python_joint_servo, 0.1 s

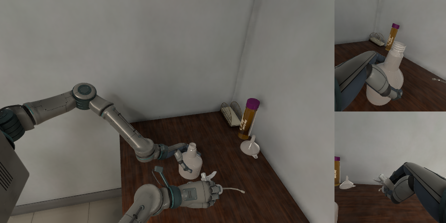R joints 83 26 85 80 -8 50 -72, 754 15 208, 59 45 -67, 81 -28 52, 14, tips 15 33 121, 21 61 122, 5 62 122, -12 60 119, -28 60 108. L joints 90 43 66 88 -2 57 -27, 739 192 117, 71 -44 -55, -55 -84 -3, 76, tips 16 -1 123, 21 -91 122, 4 -93 124, -12 -94 121, -28 -88 104. Torso joints 756. Camera 583 -388 868, 6 78 -63, 100 -8 -1
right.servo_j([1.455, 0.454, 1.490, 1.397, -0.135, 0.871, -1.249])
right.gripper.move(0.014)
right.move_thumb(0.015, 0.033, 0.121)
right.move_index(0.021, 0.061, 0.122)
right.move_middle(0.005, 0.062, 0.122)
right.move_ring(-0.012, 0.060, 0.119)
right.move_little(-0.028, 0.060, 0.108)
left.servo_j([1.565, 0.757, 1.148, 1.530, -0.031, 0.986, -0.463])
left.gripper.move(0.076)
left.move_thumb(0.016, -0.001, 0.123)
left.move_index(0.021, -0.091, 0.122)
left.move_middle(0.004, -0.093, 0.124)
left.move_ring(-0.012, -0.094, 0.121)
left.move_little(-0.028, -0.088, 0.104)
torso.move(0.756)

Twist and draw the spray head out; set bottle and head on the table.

right.servo_j([1.283, 0.406, 1.534, 1.271, -0.520, 0.811, -0.938])
right.gripper.move(0.000)
right.move_thumb(0.016, 0.067, 0.103)
right.move_index(0.020, 0.040, 0.114)
right.move_middle(0.005, 0.047, 0.115)
right.move_ring(-0.012, 0.055, 0.118)
left.servo_j([1.552, 0.697, 1.150, 1.406, 0.005, 0.996, -0.460])
left.gripper.move(0.062)
left.move_thumb(0.012, -0.042, 0.115)
left.move_index(0.019, -0.075, 0.123)
left.move_middle(0.006, -0.070, 0.121)
left.move_ring(-0.011, -0.086, 0.122)
left.move_little(-0.027, -0.088, 0.104)
